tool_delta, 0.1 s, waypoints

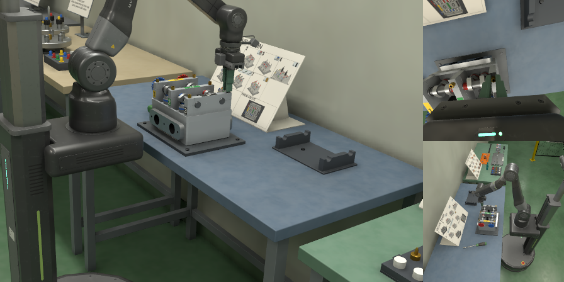R 80 507 1800, 0 100 -1, 50 -1 -87, 9. Base. Camera 695, 2 36 93, 100 -5 0

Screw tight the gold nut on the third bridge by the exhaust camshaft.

R500500500500500610498 B500500500
